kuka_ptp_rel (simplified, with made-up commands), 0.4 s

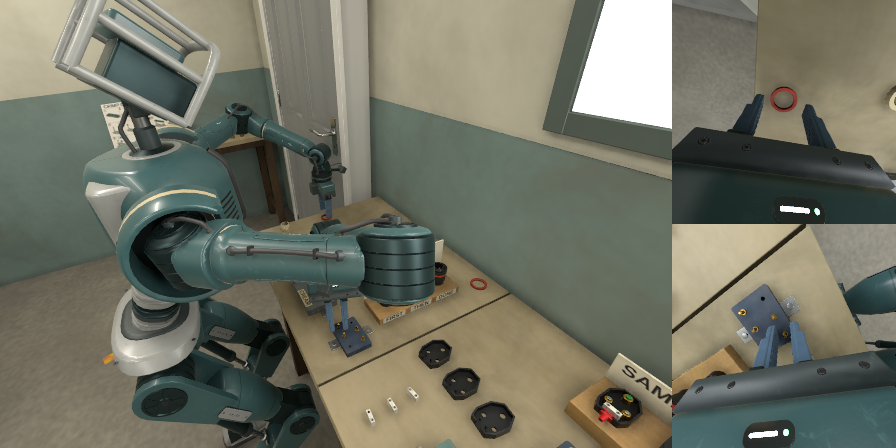R joints 102 46 -125 135 -99 80 18, 279 -222 32, -9 -24 -97, -94 34 0, 18. L joints 100 50 -119 100 -87 68 -135, 463 265 33, 0 0 -100, -5 -100 0, 54. Torso joints 331. Base. Camera 103 -684 598, 33 79 -53, 90 -43 -8

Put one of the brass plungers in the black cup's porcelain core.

R: GRIP(0.3)
